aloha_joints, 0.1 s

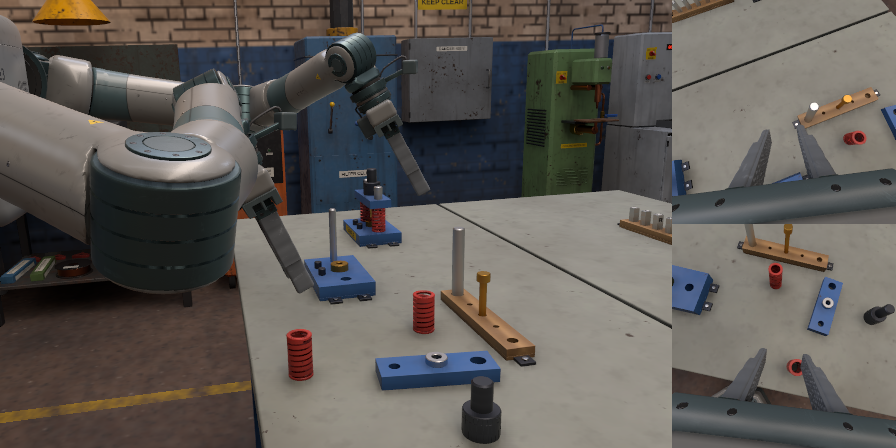R joints 69 47 -73 139 -122 99 81, 512 -195 137, 40 3 -92, 7 -100 0, 56. L joints 78 17 -66 85 -125 89 45, 780 38 207, 45 -11 -88, -24 -97 0, 42. Torso joints 750. Base. Camera 406 -967 398, 20 95 -24, 98 -22 -3
[1.358, 0.304, -1.156, 1.480, -2.179, 1.554, 0.793, 0.33, 1.207, 0.821, -1.268, 2.431, -2.129, 1.725, 1.409, 0.44, 0.750, 0.000, 0.000, 0.000]

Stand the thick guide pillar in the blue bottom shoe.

[1.360, 0.189, -1.181, 1.334, -2.196, 1.466, 0.701, 0.33, 1.143, 0.914, -1.292, 2.454, -2.193, 1.670, 1.403, 0.44, 0.750, 0.000, 0.000, 0.000]
